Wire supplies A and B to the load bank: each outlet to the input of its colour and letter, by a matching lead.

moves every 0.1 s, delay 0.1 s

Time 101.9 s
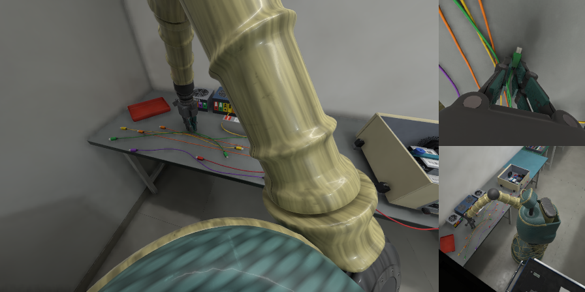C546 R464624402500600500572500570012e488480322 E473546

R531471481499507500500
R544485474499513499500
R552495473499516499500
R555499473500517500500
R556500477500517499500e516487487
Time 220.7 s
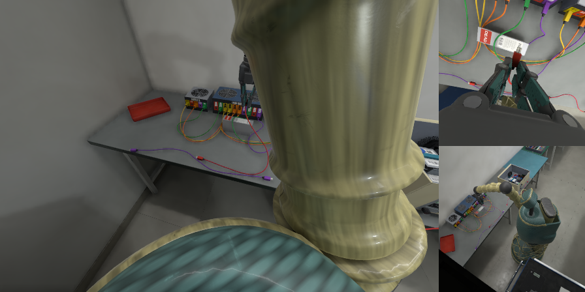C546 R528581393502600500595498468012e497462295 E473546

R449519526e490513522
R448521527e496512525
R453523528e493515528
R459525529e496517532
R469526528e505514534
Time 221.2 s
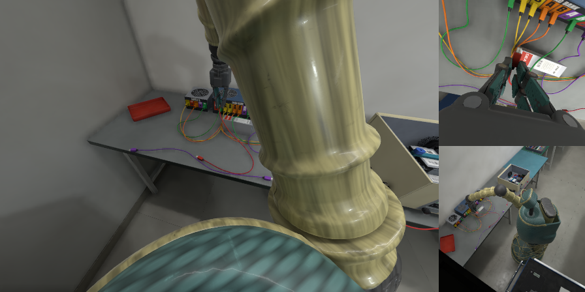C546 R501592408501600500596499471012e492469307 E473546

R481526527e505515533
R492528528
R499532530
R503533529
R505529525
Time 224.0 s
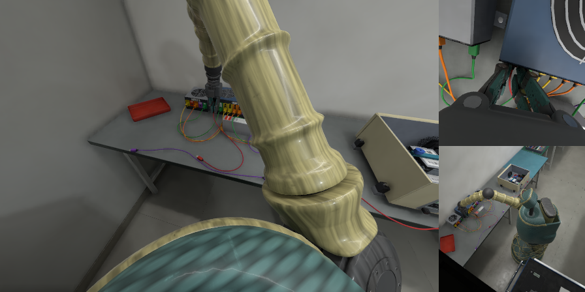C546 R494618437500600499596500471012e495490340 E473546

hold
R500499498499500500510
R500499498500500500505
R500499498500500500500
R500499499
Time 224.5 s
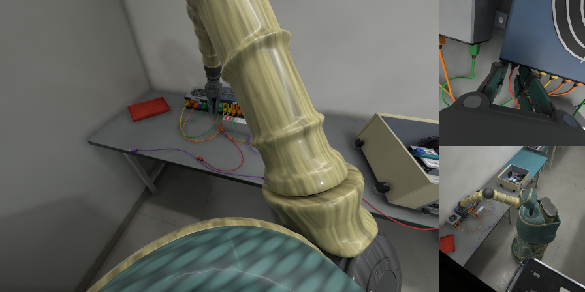C546 R494618436500600500596500471018e495489339 E473546

R500499500
R499494499
R498486495
R496481482500498500500
R493481467500494500500
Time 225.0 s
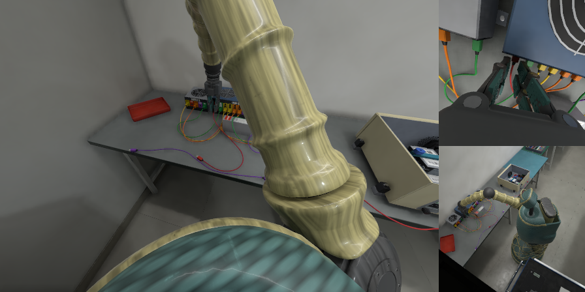C546 R494614434500600500596500471017e495488337 E473546

R493487453501484500500e501472464
R494494443500475500500
R495499439499471500500
R495501439499470500500
R495502439500470500500
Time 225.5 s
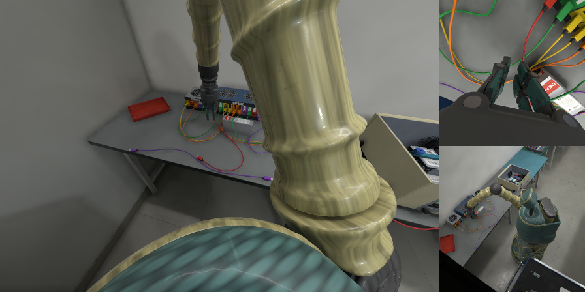C546 R490610406500600500599500510017e498473319 E473546

R495502439500469500500
R495502438499469500500
R496502439499470500500
R496504441499473500500
R495508444499477500500
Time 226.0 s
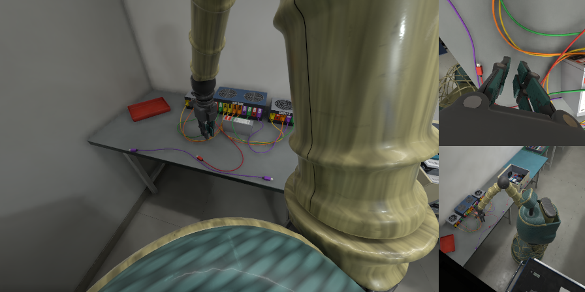C546 R487611373500600501578499563017e510460303 E473546

R496512453499484500500
R497514464498491500500
R498511476
R498507487
R499504494
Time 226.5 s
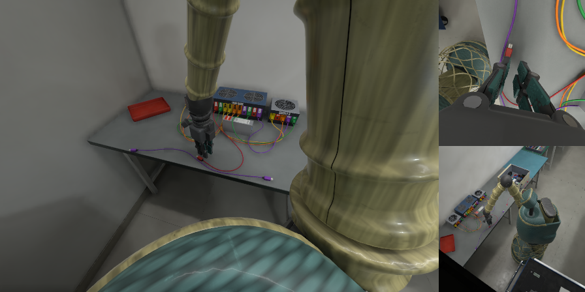C546 R485617353501600500563500577017e513457296 E473546

hold
R500500500
hold
hold
R498504499501500500511
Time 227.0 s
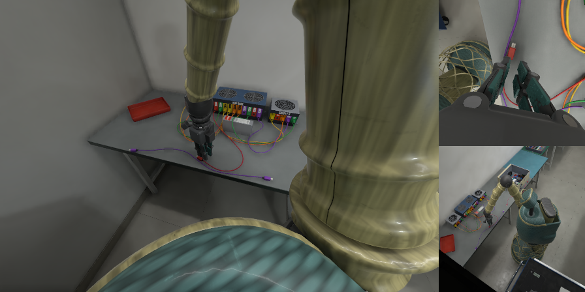C546 R485618352500600499564500577017e513457297 E473546

R497509497
R496514496500499500500
R496518496500499501500
R498516498
R500510499
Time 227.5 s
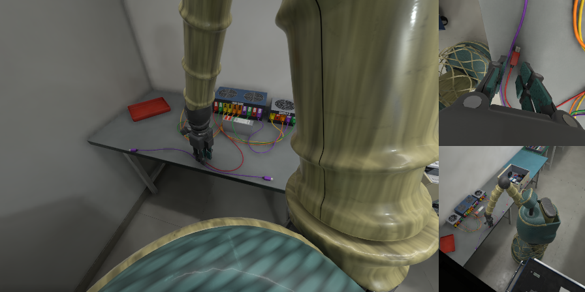C546 R483625350500600500563500578028e510459301 E473546

R500504499
hold
hold
R500500500500500500471
hold
hold
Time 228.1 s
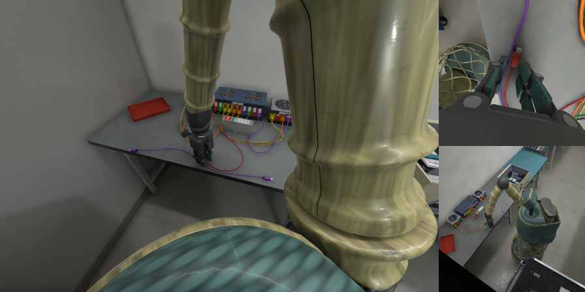C546 R483627350499600500563500578027e509461304 E473546

hold
R500498500
R500493500e499497491
R499487501e501495486
R497476506e507491481
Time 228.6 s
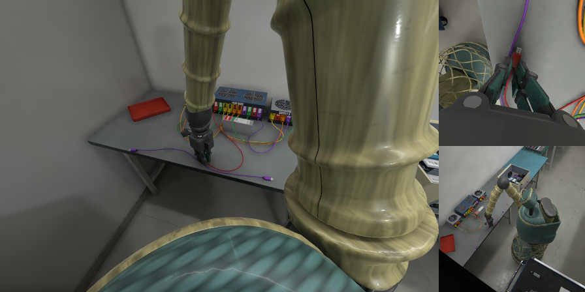C546 R483626350499600500563500578012e509460302 E473546

R495468514500502500500e510490480
R489471530500508500500e500497491
R483481545500515499500e485507505
R480491553500520499500e474514515
R480497554500522500500e470518520
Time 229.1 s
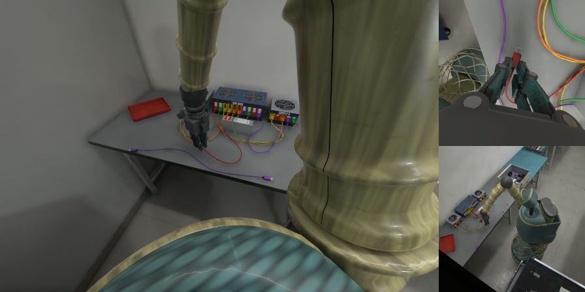C546 R478611366500600500574500567012e505460299 E473546

R480499554501522500500
R480500554501523500500
R480500554501523500500
R481500554501522500500
R480500554501522500500e486525532
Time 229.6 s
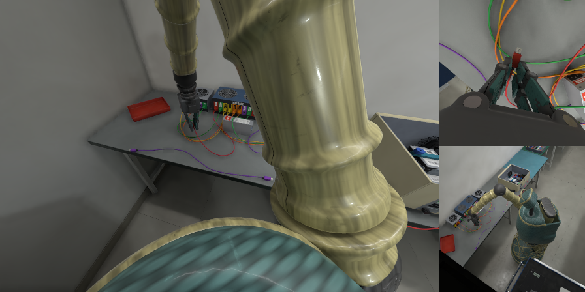C546 R469611393500600500594500534012e492470309 E473546

R480500554501523500500e488526533
R481500555501523500500e482530529
R481500554501522500500e480533528
R482503552501521500500e482535528
R486507550501519501500e486535529
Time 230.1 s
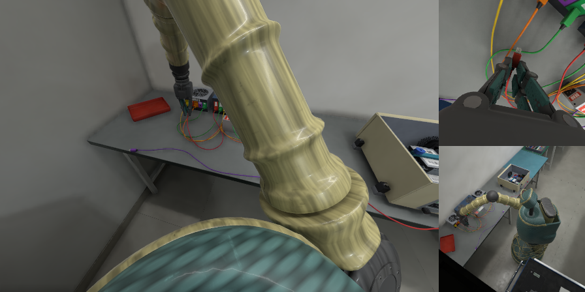C546 R458610423501600499600499492012e483486326 E473546

R492512541501513501500
R498516530501507500500
R501514518501503500500
R502510509
R502505503
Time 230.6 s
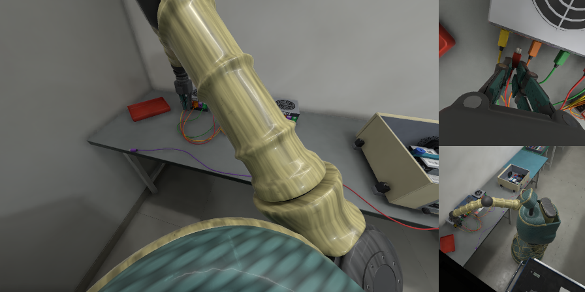C546 R454616442500600499596499471012e479502339 E473546

hold
R500500500
hold
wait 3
R500499502500501500500
R500499504
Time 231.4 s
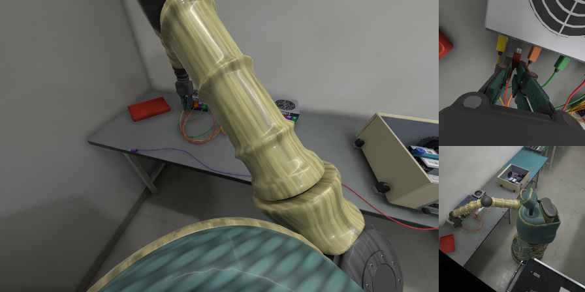C546 R455618443500600500596500471012e479502341 E473546

R501500506
R502500507
R502500507
R502500507
R502500508
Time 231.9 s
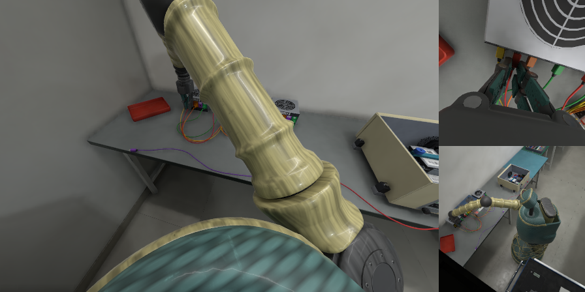C546 R455618446500600500595500470012e480504343 E473546

R503499509
R502499507
hold
R501499503502500500500
hold
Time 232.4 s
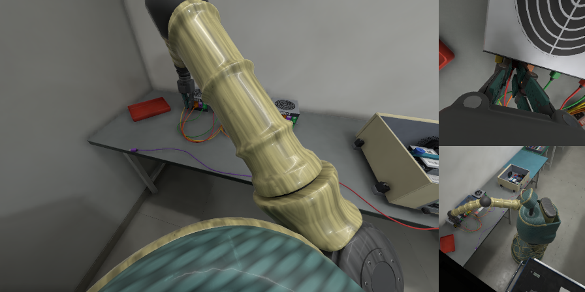C546 R456618449500600499595499470012e481506345 E473546

hold
R501499501
R500499499
hold
hold
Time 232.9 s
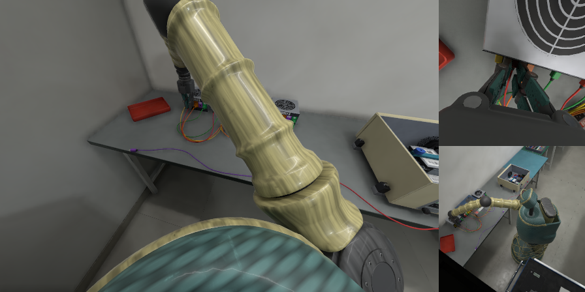C546 R456618448500600500595500470012e481505344 E473546

R500498499500501500510
R500498499500501500505
R500499499500500500500
R500500499
R500497499
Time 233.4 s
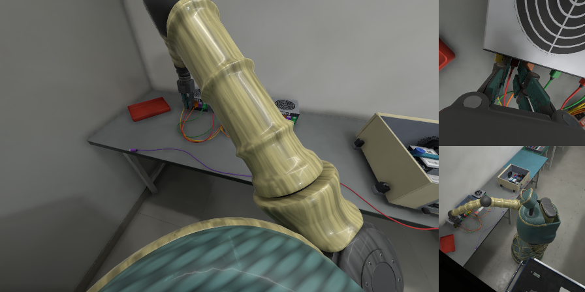C546 R456618448500600500595500470017e481505344 E473546

R500491499
R497485492500499500500
R492480480500497500500
R486482469500490500500
R479489461500480500500
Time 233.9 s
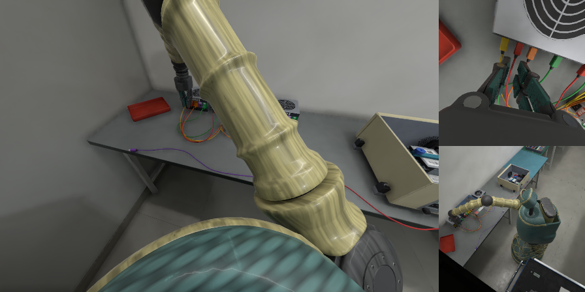C546 R454611442500600500596500474017e480500339 E473546

R476497460500472500500e509477483
R475500463500470500500e513480489
R476500465500470500500
R476500465500470500500
R475501464499470500500
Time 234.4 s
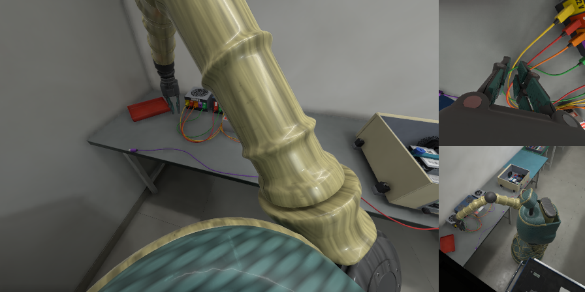C546 R440610422500600501597500526017e483489329 E473546

R476501465499470500500
R477502465499470500500
R476500465500470500500
R476500464500470501500
R476501465499470501500
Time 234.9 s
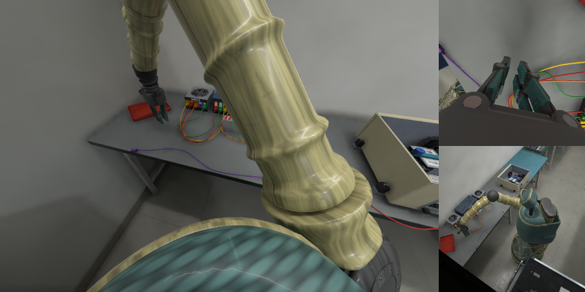C546 R427611403500600501566499575017e485483324 E473546

R476502465499470500500
R475502465500470500500
R474503462500471500500
R474506460499473500500
R476511463499479500500
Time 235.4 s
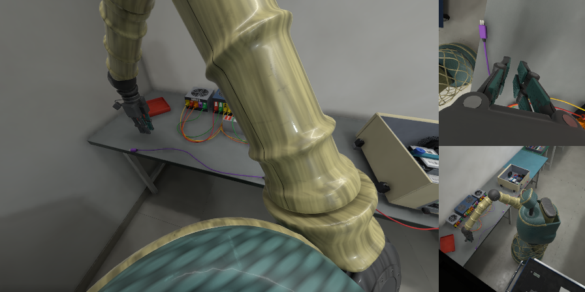C546 R413612383500600501516499599017e485481321 E473546

R480513470500488500500
R486512479500495501500
R492508487
R496505493
hold
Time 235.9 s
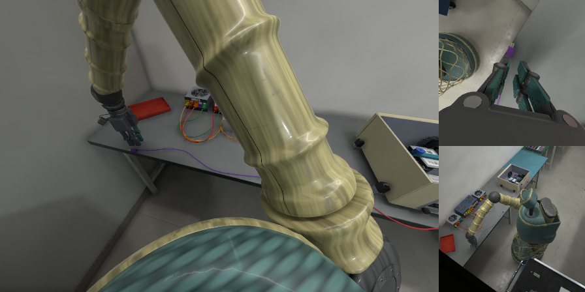C546 R404618370500600501499499600017e480482318 E473546

hold
hold
hold
hold
R500504498500499500511
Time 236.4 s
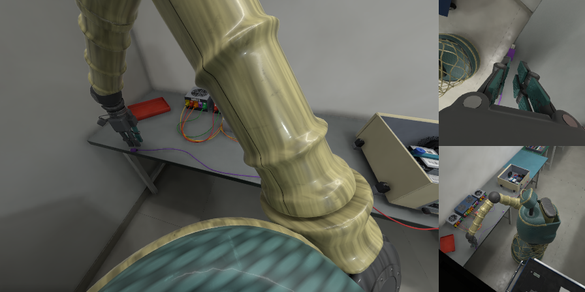C546 R404618370500600500499500600017e480482318 E473546

R501509496
R501515495499500499500
R501518495
R501515497
R501509499
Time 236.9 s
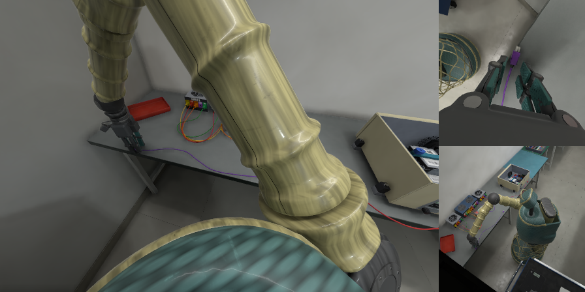C546 R405625368501600499499501600028e478485319 E473546

R500504500e501502504
Re502501503
hold
hold
R500499500500500500471
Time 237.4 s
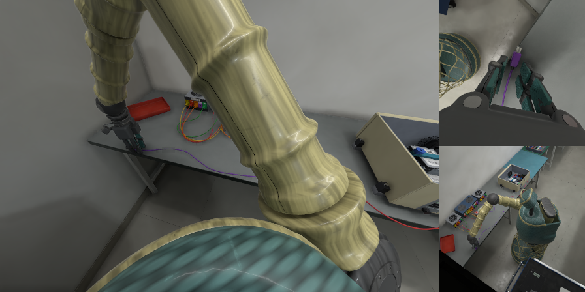C546 R405627368500600500499500600028e478486321 E473546

hold
hold
hold
R500499499
R500494500
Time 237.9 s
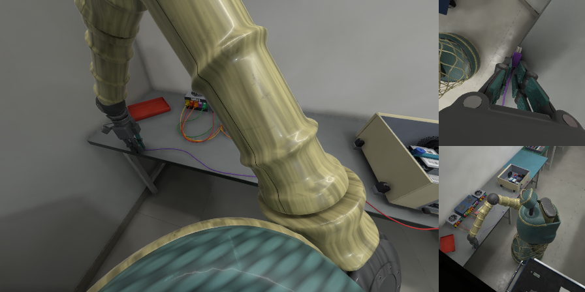C546 R405626368500600499499501600012e478486320 E473546

R501487501
R504475505500501500500
R510468510500503500500
R521471522500512500500
R530481532500522500500
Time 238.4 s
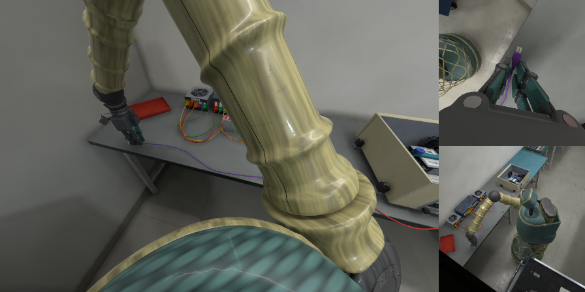C546 R408615371500600500503500600012e483481319 E473546

R532490536500527500500
R532497535500529499500
R532499535500530499500
R532500535501531499500
R532500535501531499500
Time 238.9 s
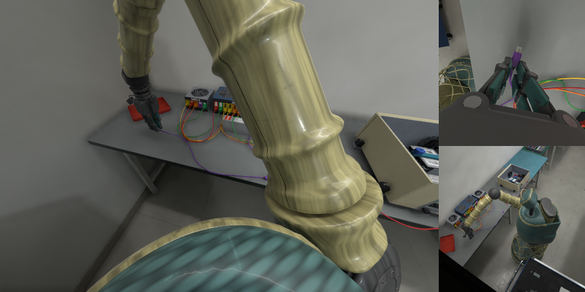C546 R426611391500600499554501584012e489478320 E473546

R532500534501530499500
R532499534500530500500
R532499535500530500500
R532499535501530499500
R531500534501530499500
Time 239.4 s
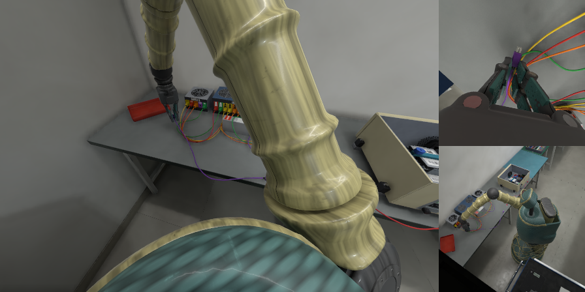C546 R444611410500600499592501540012e489481324 E473546

R531500534500530499500
R532500535500530499500
R532503536501528500500
R529506535501526500500
R522512531500518499500
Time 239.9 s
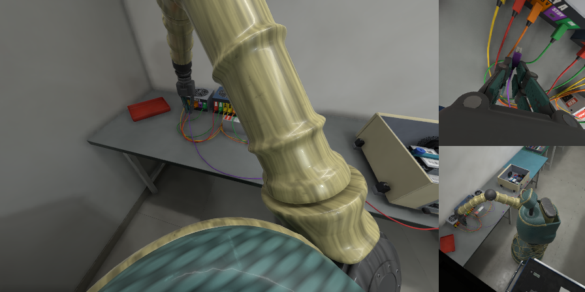C546 R462612429500600499599500485012e489486332 E473546

R514516525500510499500
R507514516501505500500
R504509508
R501503503
hold
